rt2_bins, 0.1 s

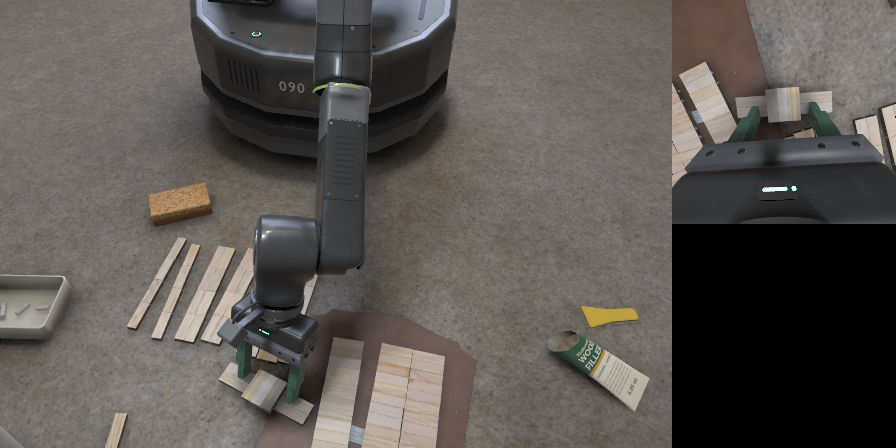R 76 -747 27, -8 -33 -94, -96 28 -2, 70. Camera 238 -1070 732, -13 66 -74, 98 20 0

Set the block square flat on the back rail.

0 128 129 131 128 128 128 92
